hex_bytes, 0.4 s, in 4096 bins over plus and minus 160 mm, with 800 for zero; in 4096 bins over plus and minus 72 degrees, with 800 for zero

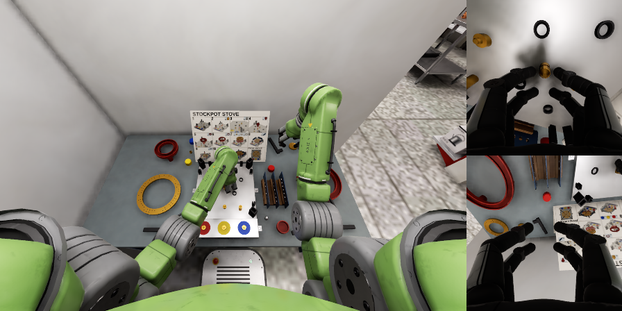R 230 505 423, 2 96 28, -100 0 7, 30, tips 18 -23 146, 18 23 147, -18 23 147, -18 -23 147. L -27 768 349, 1 100 -1, -41 1 91, 25, tips 18 21 146, 18 -20 146, -18 -16 146, -18 16 145. Base. Head 0 55. Camera 825, 0 82 57, 100 0 0

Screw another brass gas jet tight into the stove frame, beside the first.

800800800800800800C3180080080080080080080080080080080080084F8AF8067F880426ACEC8007F28078008008008007F07FC80080C803800800800800800
